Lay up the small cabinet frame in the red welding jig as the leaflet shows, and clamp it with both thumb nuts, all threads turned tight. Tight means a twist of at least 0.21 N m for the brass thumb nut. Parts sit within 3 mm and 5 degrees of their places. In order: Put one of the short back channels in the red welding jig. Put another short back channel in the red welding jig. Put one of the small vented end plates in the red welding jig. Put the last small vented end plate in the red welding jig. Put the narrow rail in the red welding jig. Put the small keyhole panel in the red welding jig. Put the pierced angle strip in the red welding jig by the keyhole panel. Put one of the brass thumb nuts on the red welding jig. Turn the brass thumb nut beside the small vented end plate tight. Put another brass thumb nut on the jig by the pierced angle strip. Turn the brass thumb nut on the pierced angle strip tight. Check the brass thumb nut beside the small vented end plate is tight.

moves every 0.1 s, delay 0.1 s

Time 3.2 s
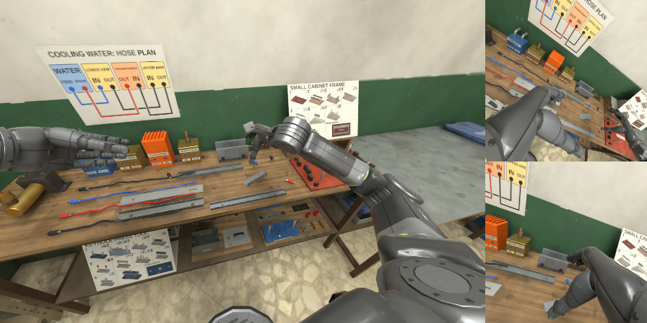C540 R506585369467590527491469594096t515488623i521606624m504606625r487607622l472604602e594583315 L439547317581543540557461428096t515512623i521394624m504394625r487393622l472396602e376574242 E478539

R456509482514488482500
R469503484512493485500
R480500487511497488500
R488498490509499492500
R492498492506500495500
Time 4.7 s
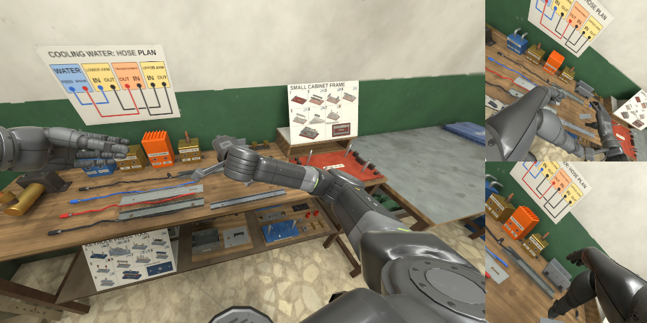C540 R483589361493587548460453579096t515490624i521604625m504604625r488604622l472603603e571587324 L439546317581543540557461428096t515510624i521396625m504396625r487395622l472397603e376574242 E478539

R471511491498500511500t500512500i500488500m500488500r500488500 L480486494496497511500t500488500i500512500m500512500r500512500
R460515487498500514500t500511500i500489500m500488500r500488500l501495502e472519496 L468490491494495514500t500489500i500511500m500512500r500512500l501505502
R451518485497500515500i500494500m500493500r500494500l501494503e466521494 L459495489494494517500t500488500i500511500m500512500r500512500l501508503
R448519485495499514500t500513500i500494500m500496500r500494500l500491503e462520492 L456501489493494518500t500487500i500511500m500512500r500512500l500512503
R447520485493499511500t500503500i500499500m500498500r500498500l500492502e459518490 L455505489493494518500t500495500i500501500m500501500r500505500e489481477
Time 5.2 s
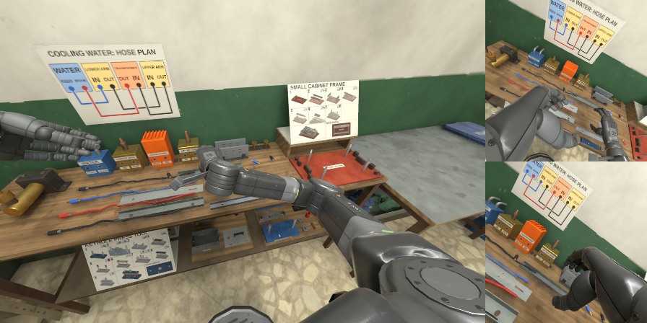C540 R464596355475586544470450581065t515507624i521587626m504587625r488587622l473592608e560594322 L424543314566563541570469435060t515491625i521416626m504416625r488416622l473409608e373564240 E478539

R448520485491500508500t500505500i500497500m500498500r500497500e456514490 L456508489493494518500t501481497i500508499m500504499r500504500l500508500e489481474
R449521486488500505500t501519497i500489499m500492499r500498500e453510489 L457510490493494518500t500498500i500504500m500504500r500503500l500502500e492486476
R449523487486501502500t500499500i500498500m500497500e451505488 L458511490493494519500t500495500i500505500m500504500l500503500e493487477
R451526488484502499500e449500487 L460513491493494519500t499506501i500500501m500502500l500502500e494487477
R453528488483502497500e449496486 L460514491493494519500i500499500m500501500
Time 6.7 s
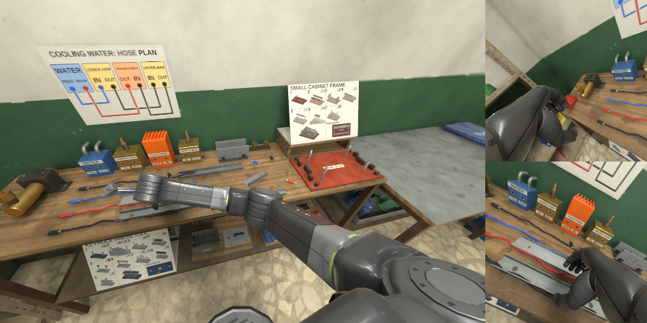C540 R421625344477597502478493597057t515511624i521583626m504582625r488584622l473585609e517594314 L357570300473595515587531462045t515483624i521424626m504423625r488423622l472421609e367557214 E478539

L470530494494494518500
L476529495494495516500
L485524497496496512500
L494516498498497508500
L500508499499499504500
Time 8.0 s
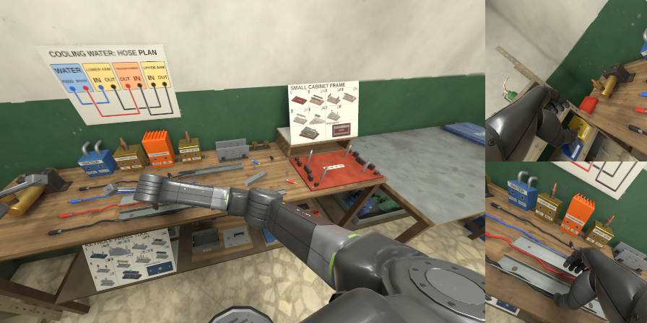C540 R421625344477597502478493597057t515511624i521583626m504582625r488584622l473585609e517594313 L343585297447585502579550466045t515483624i521424626m504423625r488423622l472421609e367563212 E478539

hold
hold
R501505500e500497502
R501513499e501495504
R500522499e501494505
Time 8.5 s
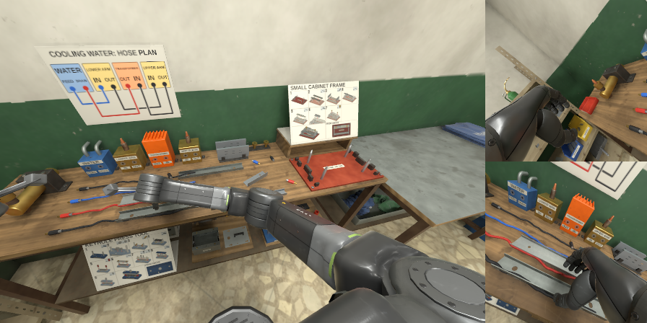C540 R421626344477597502478493597057t515511624i521583626m504582625r488584622l473585609e517594314 L343585297447585502579550466045t515483624i521424626m504423625r488423622l472421609e367563212 E478539

R500527499e500493505
R499525500e498492504
R500519500e497493503
R500514499e497495501
R500511499e497497500
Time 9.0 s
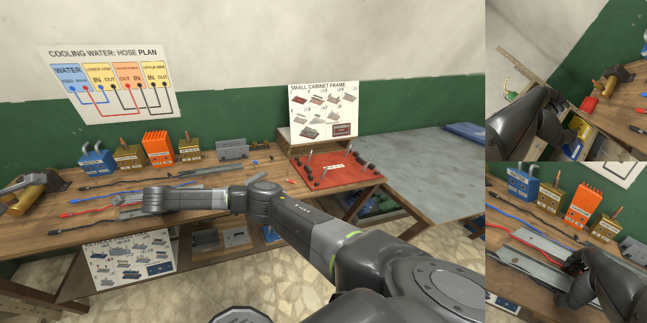C540 R421638344477597502478493597057t515511624i521583626m504582625r488584622l473585609e518590316 L343585297447585502579550466045t515483624i521424626m504423625r488423622l472421609e367563212 E478539

R500506499e497498500
Le500498500
hold
hold
hold
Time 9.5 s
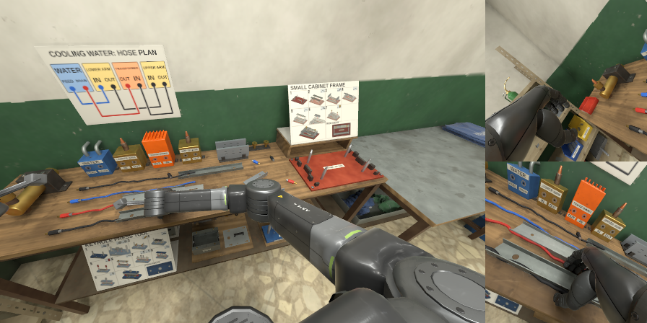C540 R420641344477597501478493597057t515511624i521583626m504582625r488584622l473585609e517589316 L343585297447585502579550466045t515483624i521424626m504423625r488423622l472421609e367562212 E478539

Rt500504500i500495500m500495500r500495500l500496500
hold
Rt500504500i500495500m500495500r500495500l500496500
Rt500504500i500495500m500495500r500495500l500497500
Rt500504500i500494500m500495500r500495500l500496500
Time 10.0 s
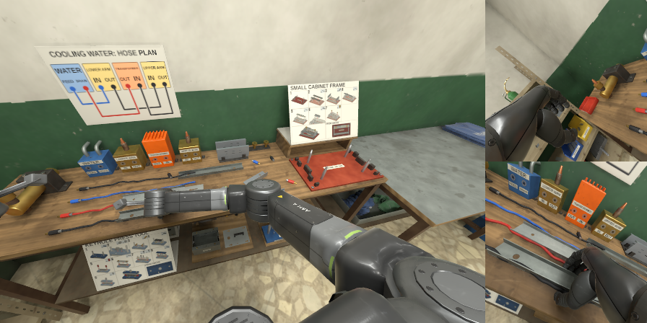C540 R420641344477597501478493597049t515514624i521577626m504577625r488578622l473581610e517589316 L343585297447585502579550466045t515483624i521424626m504423625r488423622l472421609e367562212 E478539

Rt500505500i500494500m500501500r500495500
Rt500505500i500501500m500502500r500495500l500496500
Rt500505500r500495500l500496500
Rt500505500r500499500l500496500
Rt500505500l500496500
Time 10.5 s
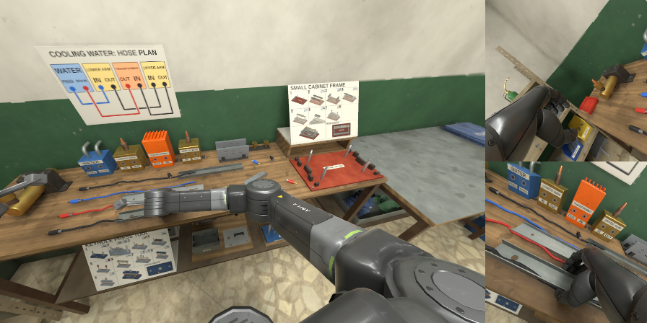C540 R420641344477597501478493597043t515519625i521575626m504577626r488572622l472574610e517589316 L343585297447585502579550466045t515483624i521424626m504423625r488423622l472421609e367562212 E478539

Rt500505499i500496499m500498499r500498499l500498500
Rt501515497i500490498m500495499
Rt502524493i500486497m500493498r500496499l500499500
Rt502526492i500487497
R501494500t502527492i499486497m500494499l500498500
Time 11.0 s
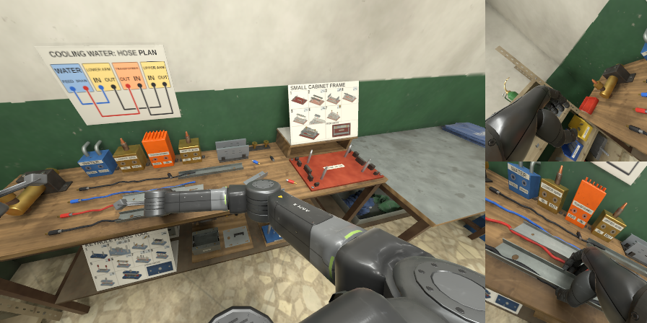C540 R420641344477597501478493597035t516522624i521572625m504573624r487572622l472572610e517590316 L343585297447585502579550466045t515483624i521424626m504423625r488423622l472421609e367562212 E478539

R501487500e499491505
R504477506i499485497r500495499e502486509
R509471515l501498499e508483512
R521467524500499500500t500526492
R533468527
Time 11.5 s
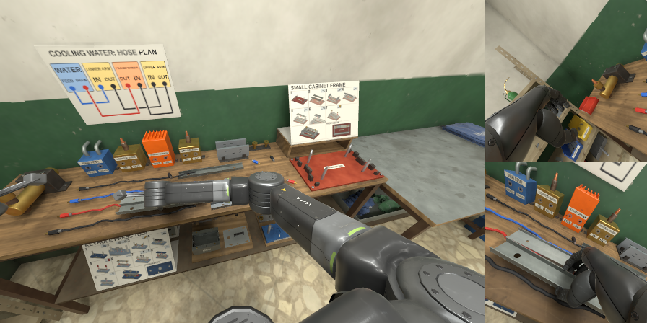C540 R423633348477597502478493597035t517523624i520572625m504572625r487571622l473571609e519585319 L343585297447585502579550466045t515483624i521424626m504423625r488423622l472421609e368562212 E478539

R543471528500498500500
R548473526e546488518
R551476524500498500500e549488515
R552478523500498500500e550488511
R552480522499498500500t499526492r501496499l499499500e549489507
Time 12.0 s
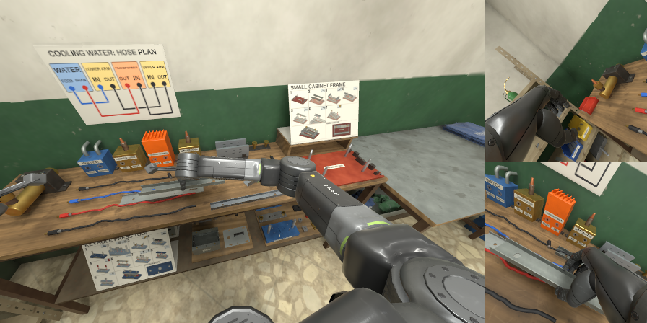C540 R445620361476597501475493597035t516523624i520572625m504572625r487571622l473570609e539579328 L343585297447585502579550465045t515483624i521424626m504423625r488423622l472421609e367562211 E478539

R553481521499498500500e549489504
R554483521500498500500e550489501
R554483520500498500500e548489498
R555483519e546489495
R555484519500498500500e545489492
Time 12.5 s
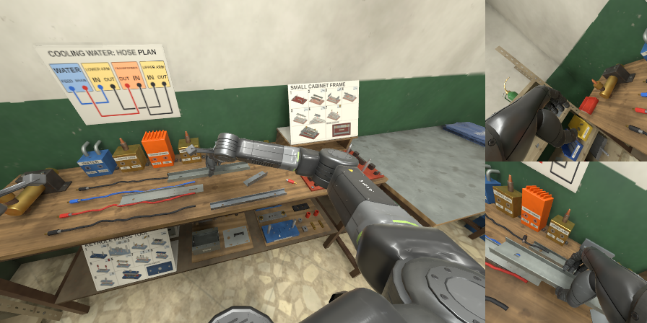C540 R471611372476597500472493596035t516523624i520572625m504572625r487571622l472571609e564573330 L343585297447585502579550465045t515483624i521424626m504423625r488423622l472421609e367562211 E478539

R555485518e545488489
R556486518500498500500e544489486
R556486517500498500500e540488485
R557486517500498500500
R558487516
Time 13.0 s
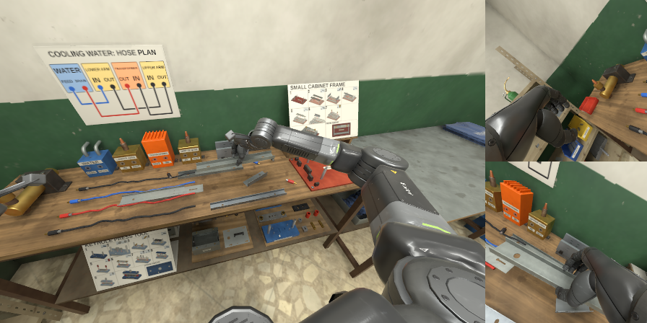C540 R498605381476597499469493595035t516523624i520572625m504572625r487571622l472571609e587568324 L343585297447585502579550466045t515483624i521424626m504423625r488423622l472421609e367562211 E478539

R557488516499498500500
R557489515
R557490514500498500500t498526492i501485496
R557492513
R558492512500498500500
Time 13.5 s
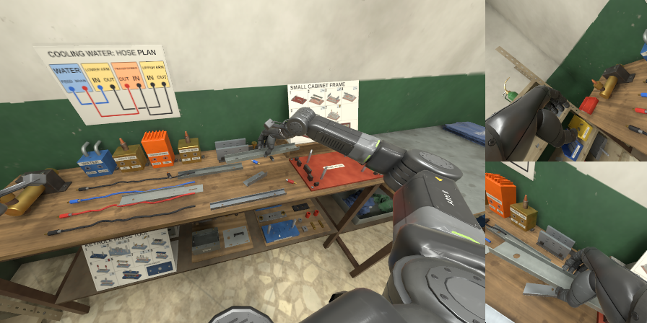C540 R527600389476597498466493594035t515522624i521572625m504572625r488571622l472571609e603564314 L343585297447585502579550465045t515483624i521424626m504423625r488423622l472421609e367562211 E478539

R559494510500498500500
R559496509
R556500505500499500500
R553504501500498500500
R543508496
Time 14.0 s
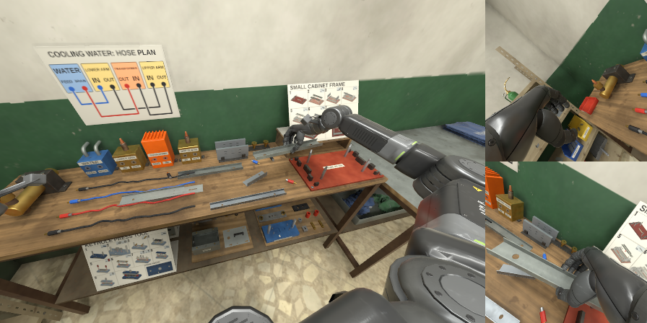C540 R556599394476597497463493593035t515522624i521572625m504572625r488572622l472571609e613561305 L343585297447585502579550465045t515483624i521424626m504423625r488423622l472421609e366562211 E478539

R528509493
R514507493
R504503495
hold
hold
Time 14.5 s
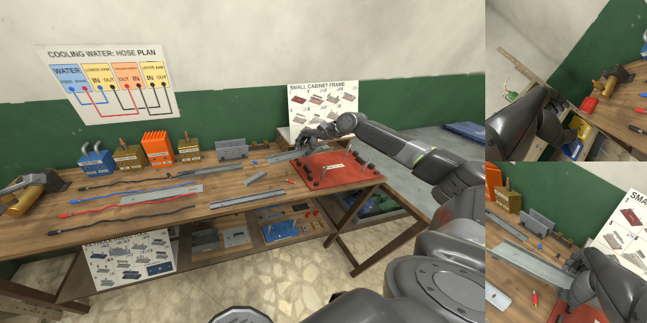C540 R566603392476597497463493592035t515522624i521572625m504572625r488572622l472571609e617560299 L343584297447585502579551466045t515483624i521424626m504423625r488423622l472421609e366562211 E478539

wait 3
R499498499
R498498499
R498498499500499500500
hold
hold
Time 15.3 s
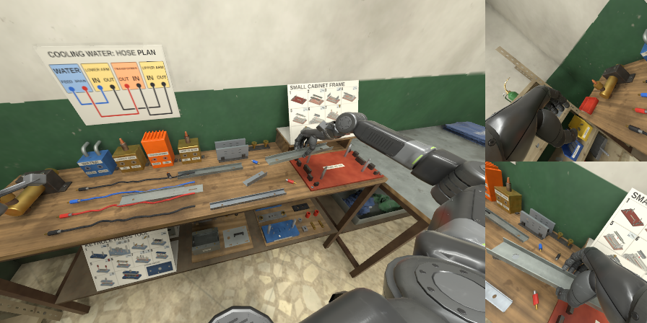C540 R566604391476597497462494592035t515522624i521572625m504572625r488572622l472571609e617560299 L343584297447585502579551466045t515483624i521424626m504423625r488423622l472421609e366562211 E478539

hold
Rt500526492i499485496m501494498 B505495497
B514486492
B523475487
B531467482
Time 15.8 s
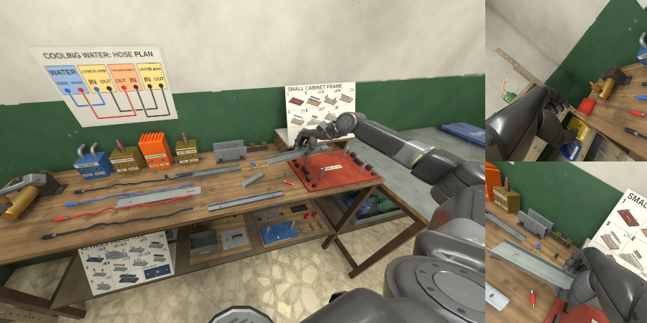C539 R566602392477597498462493592035t515522624i521572625m504572625r488572622l472571609e617560301 L343585298447585502579551466045t515483624i521424626m504423625r488423622l472421609e367563212 E478539

B538460478
B542455476
B543453475
B542455475
B540457476
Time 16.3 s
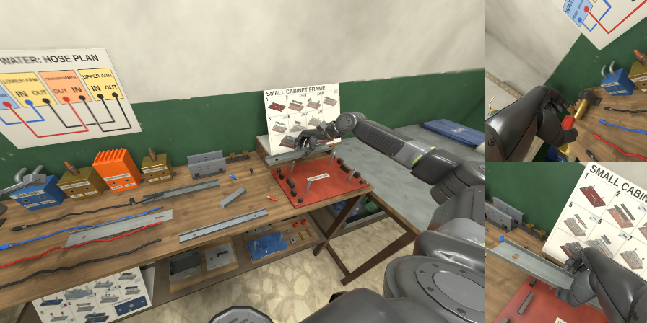C540 R566604391476597497462494592035t515522624i521572625m505572625r488572622l472571609e615560296 L343585297447585502579550465045t515483624i521424626m504423625r488423622l472421609e365562206 E478539

B535463480
B528470484
B519480489
B510490494
hold
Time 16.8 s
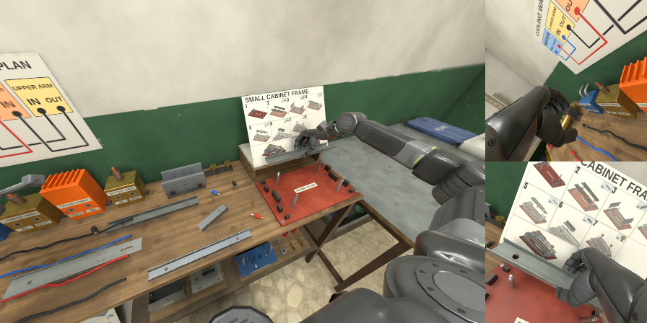C540 R566604390476597496462494592035t515522624i521572625m505572625r488572622l472571609e616560296 L342584296447584501579551465045t515483624i521424626m504423625r488423622l472421609e365562208 E478539

hold
R499497498 L499500498500500500500
hold
R502501503500500500500
R501500501
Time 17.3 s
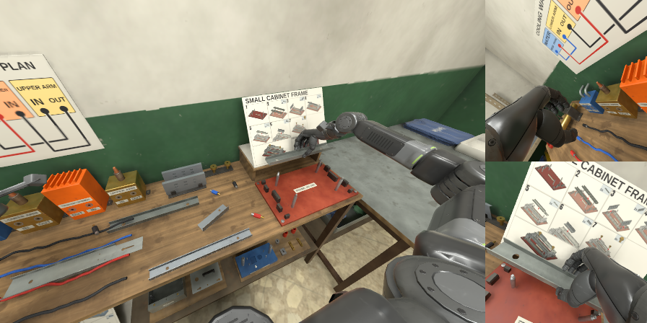C540 R566603392476597497462494592035t515522624i521572625m505572625r488572622l472571609e618560300 L343585297447585502579551465045t515483624i521424626m504423625r488423622l472421609e367562212 E478539

R500498499
hold
hold
hold
R501503497
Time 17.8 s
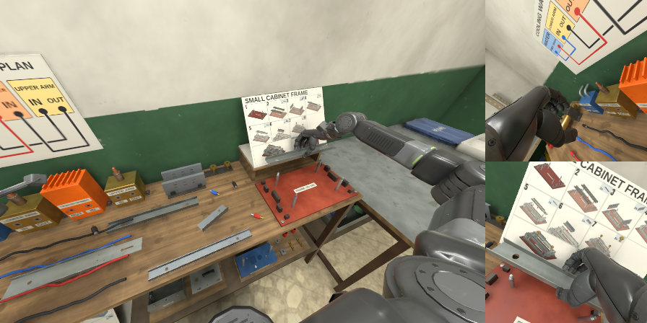C540 R566604391476597497462493592035t515522624i521572625m505572625r488572622l472571609e617560299 L343585297447585501579551465045t515483624i521424626m504423625r488423622l472421609e366562212 E478539

R503508494
R505515491t501526492m500494498
R505518489
R505517489
R503511492
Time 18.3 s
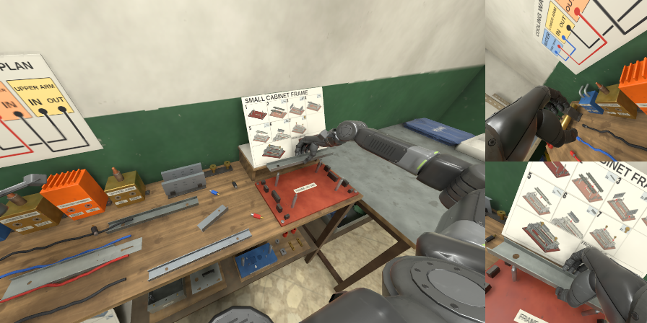C540 R568611388476597497462493592035t515522624i521572625m504572625r488572622l472571609e619560296 L343585297447585501579551465045t515483624i521424626m504423625r488423622l472421609e366562211 E478539

R502505496
hold
R500498499
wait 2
R499502500501499499500
R499506501501498498500
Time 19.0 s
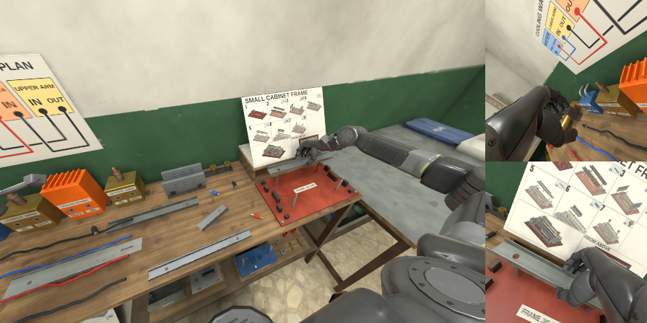C540 R569613387476597497462493592035t515522624i521572625m504572625r488572622l472571609e620560295 L343585297447585501579551465045t515483624i521424626m504423625r488423622l472421609e366562211 E478539

R500510500
R500511500
R500513499501500500500
R500513499
R500516499
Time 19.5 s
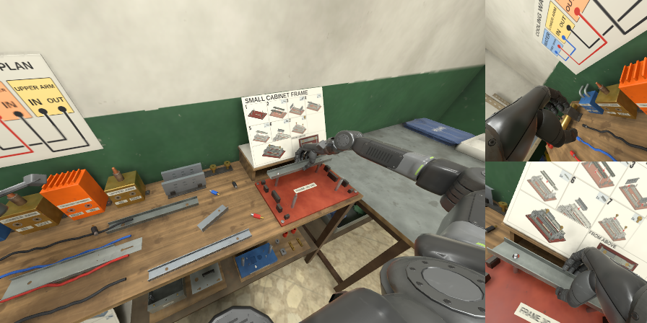C540 R569619387478598498460493591035t515522624i521572625m504572625r488572622l472571609e619561296 L343585297447585501579551465045t515483624i521424626m504423625r488423622l472421609e366562211 E478539

R499520499
R499524499
R500525499
R500523499t502527492i500486497m500496499r500497499l500498500
R499519500
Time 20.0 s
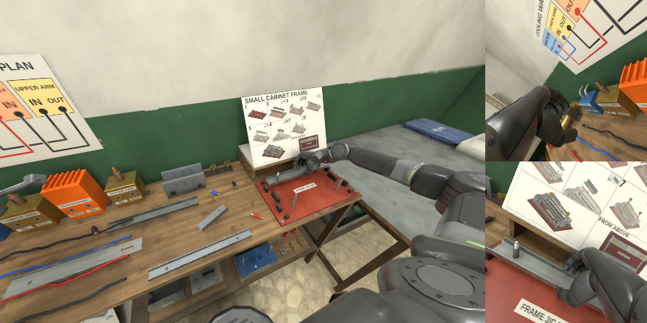C540 R569630387478598499460492591035t516522624i521572625m504572625r488571622l472571609e618564297 L343584297447585502579551466045t515483624i521424626m504423625r488423622l472421609e366562212 E478539

R499513500
R500510499
R500505499
R500501499
hold
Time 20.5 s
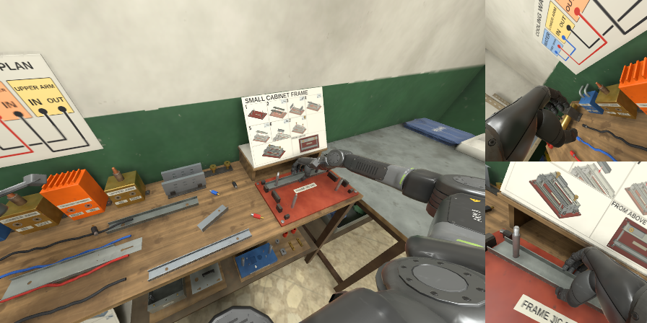C540 R569638387478598498460493591035t516522624i521572625m504572625r487572621l472570609e617567298 L343585297447585501579551465045t515483624i521424626m504423625r488423622l472421609e366562211 E478539

hold
Rt500514497i500492498m500497499r500498500l500499500
Rt500501500i500500501m500499500r500500501l500500501
Rt500499500i500501500m500501500r500501500l500501500
Rt500499500i500502500m500502500r500502499l500502500
Rt500499500m500503500r500503499l500503499
Rt500498500i500502500m500503500r500503500l500503500
Rt500493500i500506500m500506500r500506500l500509500
Rt499494500i500505500m500504500l500507500
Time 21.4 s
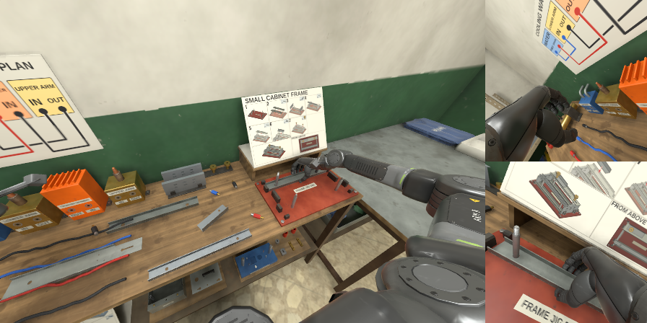C540 R569638387478598498460492591042t516519625i521575626m504576625r487576621l473574609e617567298 L343585297447585501579551465045t515483624i521424626m504423625r488423622l472421609e366562212 E478539

Ri500503500m500502500r500503500l500506500
Rt499499500
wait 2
R500494500t500501500
R500486500
R500476496501501500500
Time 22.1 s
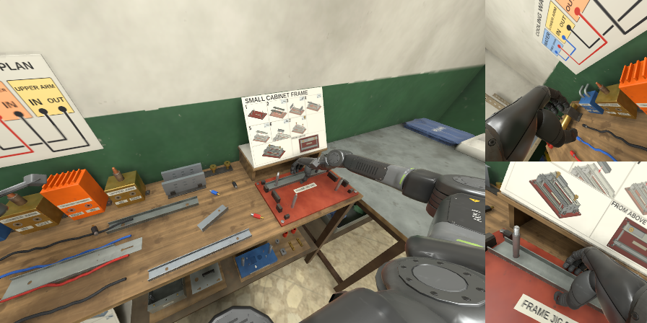C540 R569637387478598498460493591051t515514625i521580626m504579625r487580621l473582609e617567298 L343585297447585501579551465045t515483624i521424626m504423625r488423622l472421609e366562212 E478539

R499467490504501501500
R495460482507502501500
R487457474510502501500
R475462468511503502500
R466471468510503502500
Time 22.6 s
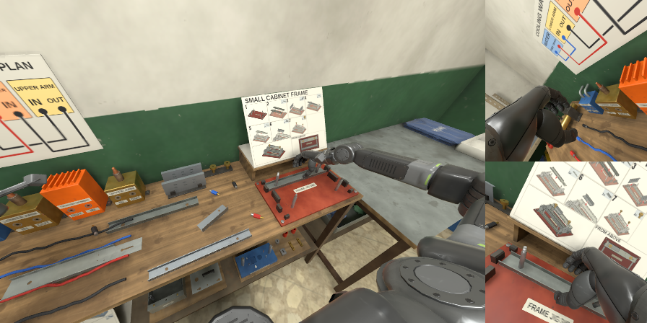C540 R567621381477597508462484591050t515514625i521580626m504579625r487580621l473582609e623558290 L343585297447584501579551465045t515483624i521424626m504423625r488423622l472421609e366562211 E478539

R459479469509502502500
R455486473509502502500
R453491474509502502500
R449494475509502502500
R447496476508502502500
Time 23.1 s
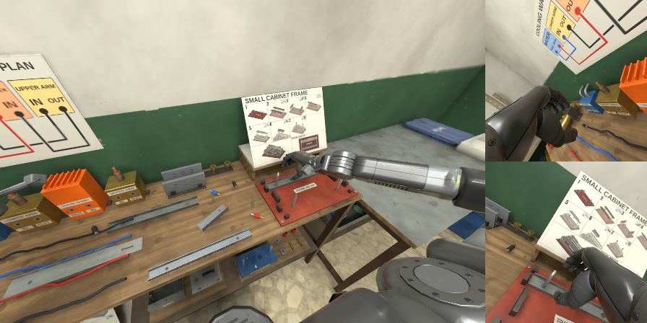C540 R547611367476594525467468589050t515514625i521580626m504579625r487580621l473582609e626554286 L343585297447585501579551466045t515483624i521424626m504423625r488423622l472421609e366562212 E478539

R445499477507502502500
R446500478506502502500e476530533
R446503479505502501500
R445503480504501501500
R445506481
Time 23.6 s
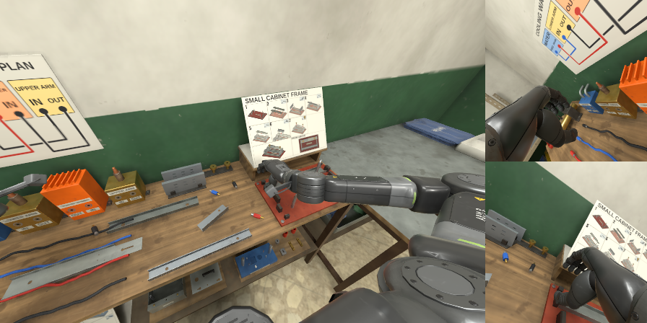C540 R519611356474589537471456585050t515514625i521580626m504579625r487580621l473582609e616567300 L343585297447585501579551465045t515483624i521424626m504423625r488423622l472421609e366562212 E478539

R444506482
R444507483e444535531
R445508483499500500500e441530527
R445508484498500500500e439526522
R445508486496499499500e439523516
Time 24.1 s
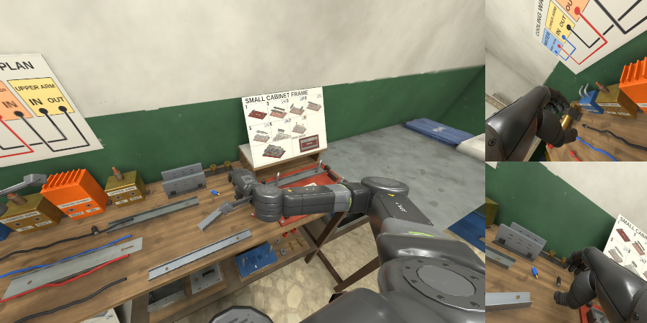C540 R491614347473589538472456585050t515514625i521580626m504579625r487580621l473582609e590586316 L343585297447585501579551465045t515483624i521424626m504423625r488423622l472421609e367562212 E478539

R445508487495499499500e439518512
R445509488494499499500e440514508
R444509488493498500500e441511505
R445508490492498500500e444507502
R444509491490498499500e444504499
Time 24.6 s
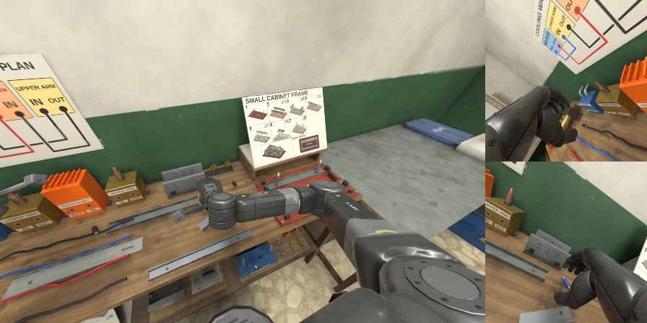C540 R463619340474592529470464588050t515514625i521580626m504579625r487580621l473582609e560595322 L343585297447585501579551465045t515483624i521424626m504423625r488423622l472421609e367562212 E478539

R444508494490498499500e446501496
R443508496489497499500e447498493
R445508498489498499500e449496491
R447506502489498500500e451492490
R454505505491498500500e457490490
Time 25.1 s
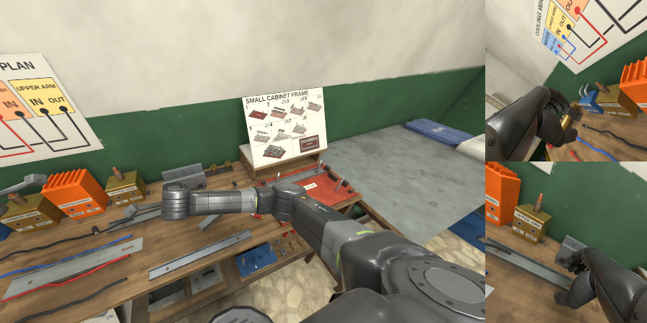C540 R434625337476597510465482592050t515514625i521580626m504579625r487580621l473582609e532595319 L343585297447585501579551466045t515483624i521424626m504423625r488423622l472421609e367562212 E478539

R465502506493498500500e467489493
R479500506495499500500e479487498
R491499505
hold
hold
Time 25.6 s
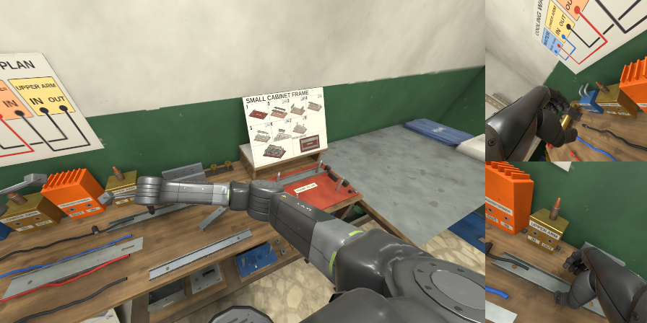C540 R418626339477597498463493593050t515514625i521580626m504579625r487580621l473582609e518590317 L344585297447585501579550465045t515483624i521424626m504423625r488423622l472421609e368562212 E478539

hold
hold
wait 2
R503499500
hold
hold
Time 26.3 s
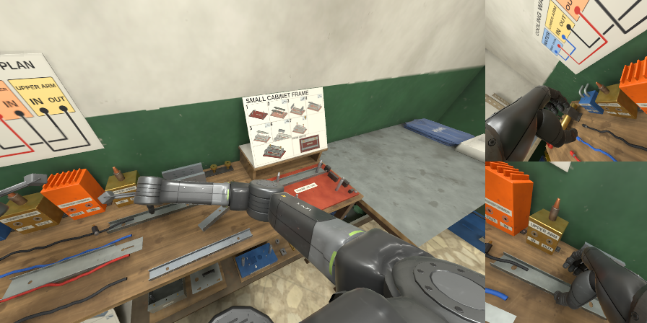C540 R418626339477597498463493593050t515514625i521580626m504579625r487580621l473582609e518590317 L343585297447585501579550465045t515483624i521424626m504423625r488423622l472421609e367562212 E478539

hold
R501505500t500497500i500503500m500503500r500503500l500503500
R500513500t500496500m500504500r500504500
R499522500t500497500m500503500e498505496
R499526500l500501500e498499499
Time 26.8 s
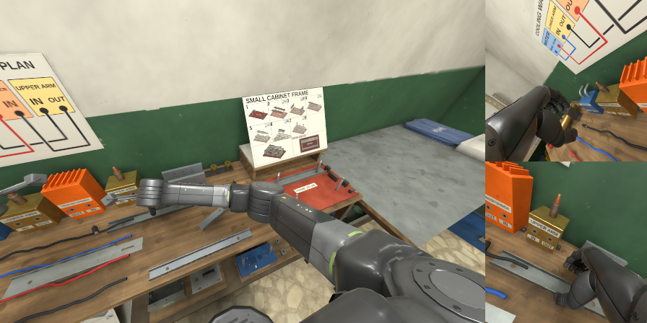C540 R418630339477597498463493593056t515512625i521582626m504582625r487583621l473585609e518591316 L343585297447585501579550465045t515483624i521424626m504423625r488423622l472421609e367562212 E478539

R499524499e498494502
R499517500e497493502
R499514499e497495501
R500510499e497496500
R501505499
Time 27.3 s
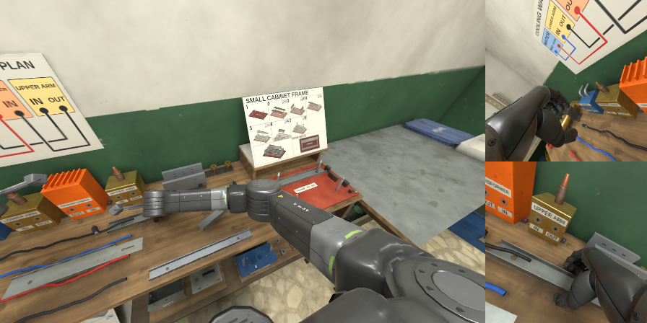C540 R417641339477597498463493593057t515511625i521582626m504583625r487584621l473586609e517589316 L343585297447585501579550465045t515483624i521424626m504423625r488423622l472421609e367562212 E478539

R501503500
hold
hold
hold
Rt500505500i500495500m500495500r500495500l500494500
hold
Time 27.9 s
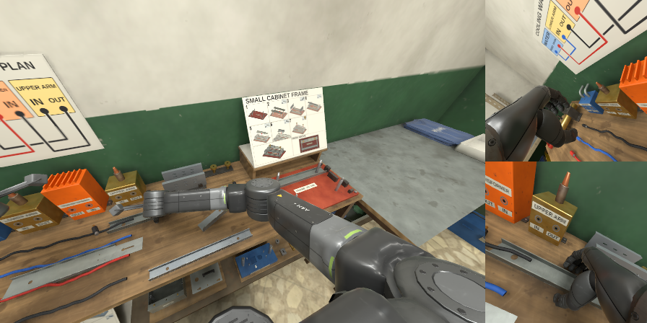C540 R416641340477597498463493593057t515510624i521582626m504583625r487584621l473586609e516589317 L343585297447585502579550465045t515483624i521424626m504423625r488423622l472421609e367563212 E478539

Ri500495500m500495500r500495500l500495500
Ri500494500m500495500r500495500l500494500
Rt501505500i500494500m500495500r500495500l500494500
Ri500494500m500495500r500495500l500495500
Rt501506500i500500499m500495500r500495500l500495500
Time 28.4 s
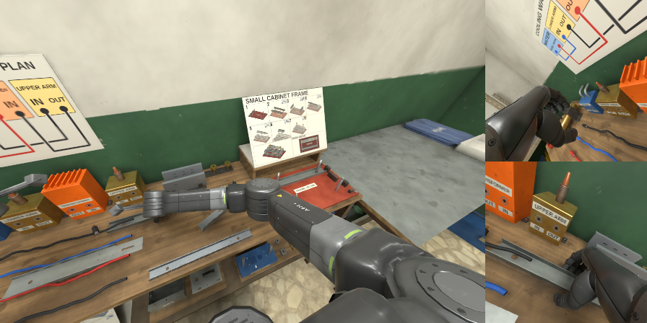C540 R416641339477597498463493593049t514511624i521574626m504575625r487575621l473575609e516589317 L343585297447585502579550465045t515483624i521424626m504423625r488423622l472421609e367563212 E478539

Rm500495500r500495500l500495500
Rt500506500i500502500m499500500r500495500l500495500
Rt500507500m500501500r500501500l500495500
Ri500501500l500495500
Rt500507500l500501500
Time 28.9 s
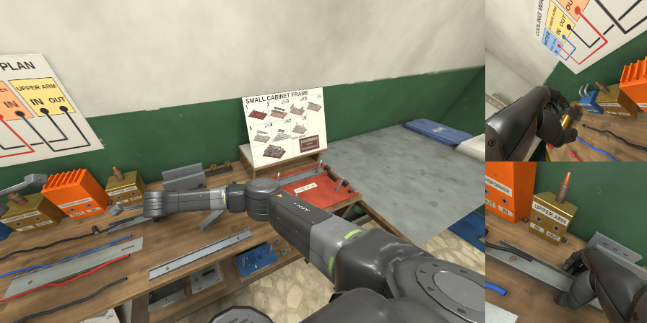C540 R416641339477597498463493593045t515513625i521574625m504571625r487570622l473568609e516589317 L343585297447585502579550465045t515483624i521424626m504423625r488423622l472421609e367562212 E478539

Rt500507500l500502500
Rt500507499i500498500m500499499l500503500
Rt501517497i499493499m500496499r500498500l500501500
Rt502526494i499488498m500493498r500497499
R502502501t502527493i499488497m500493498r500497499l500498500
Rt502526493i500488497m500491497r501497499
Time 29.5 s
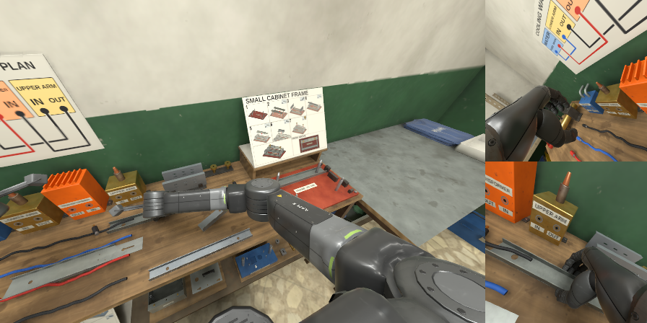C540 R416641339477597498463493593036t516520624i521571625m504570625r487571621l473570609e516589317 L343585297447585502579550465045t515483624i521424626m504423625r488423622l472421609e367562212 E478539

R502497500t501526493
R502490500m500491498
R507480501r500498500l500498500
R516471501l500498500
R530468503e528489518
